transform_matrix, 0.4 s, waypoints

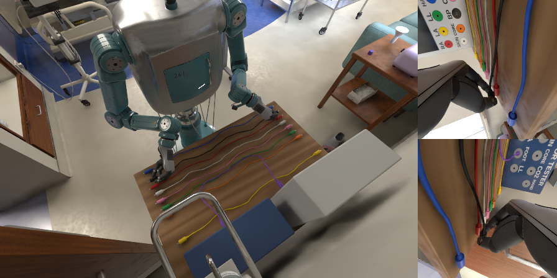R 380 -310 832, 3 -82 -58, 100 4 0, 3, tips 15 34 124, 16 61 124, 6 45 63. L 380 306 832, 3 82 -58, -100 4 0, 1, tips 15 -36 124, 16 -60 125, 6 -44 66. Base. Camera 728 -240 1582, -45 24 -86, 51 86 -3
right matrix: -0.028 0.999 0.032 0.380 0.577 0.042 -0.816 -0.310 -0.816 -0.004 -0.577 0.832; gripper: 0.003; thumb: 0.015 0.034 0.124; index: 0.016 0.061 0.124; middle: 0.006 0.045 0.063
left matrix: -0.021 -0.999 0.028 0.380 -0.576 0.035 0.817 0.306 -0.817 0.001 -0.576 0.832; gripper: 0.001; thumb: 0.015 -0.036 0.124; index: 0.016 -0.060 0.125; middle: 0.006 -0.044 0.066
base: 0.000 0.000 0.000

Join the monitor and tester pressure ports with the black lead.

right matrix: -0.166 0.958 0.232 0.444 0.551 0.285 -0.784 -0.287 -0.818 -0.002 -0.575 0.898; gripper: 0.000; thumb: 0.016 0.040 0.122; index: 0.017 0.055 0.123
left matrix: -0.163 -0.960 0.226 0.444 -0.552 0.279 0.786 0.284 -0.818 0.003 -0.576 0.897; gripper: 0.000; thumb: 0.016 -0.043 0.122; index: 0.017 -0.053 0.123; middle: 0.006 -0.045 0.063
